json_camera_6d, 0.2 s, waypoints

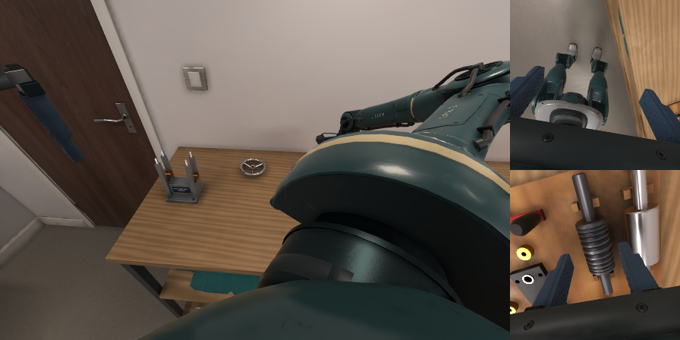R 304 4 737, 0 75 67, -6 -67 74, 53. L -242 10 181, 0 75 66, 58 -54 61, 110. Base. Head -54 41. Camera 571, 0 -75 -66
{"right": {"position": [0.304, 0.004, 0.737], "rotation": [-0.998, 0.040, -0.045, -0.061, -0.665, 0.744], "gripper": 0.053}, "left": {"position": [-0.242, 0.010, 0.181], "rotation": [-0.812, -0.386, 0.438, 0.584, -0.537, 0.609], "gripper": 0.110}, "base": [0.000, 0.000, 0.000], "head": [-0.947, 0.722]}

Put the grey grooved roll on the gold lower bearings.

{"right": {"position": [0.305, 0.011, 0.744], "rotation": [-0.998, 0.040, -0.045, -0.061, -0.665, 0.744], "gripper": 0.053}, "left": {"position": [-0.242, 0.010, 0.181], "rotation": [-0.812, -0.386, 0.438, 0.584, -0.537, 0.609], "gripper": 0.110}, "base": [-0.001, 0.000, 0.000], "head": [-0.935, 0.713]}
